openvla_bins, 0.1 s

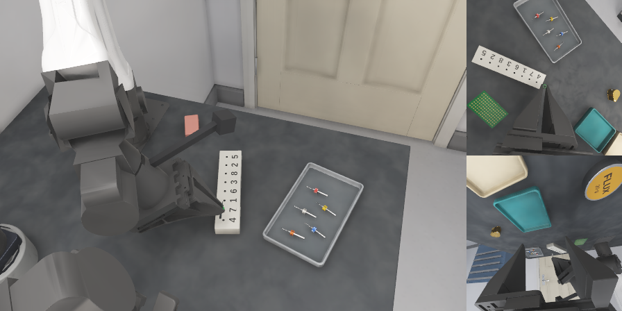R -117 214 473, 34 15 93, -88 -31 37, 75. L -24 73 598, 50 54 68, 19 70 -69, 7. Camera 579, -5 -64 -77

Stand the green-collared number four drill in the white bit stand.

128 128 128 128 128 128 255 128 129 131 129 129 129 0
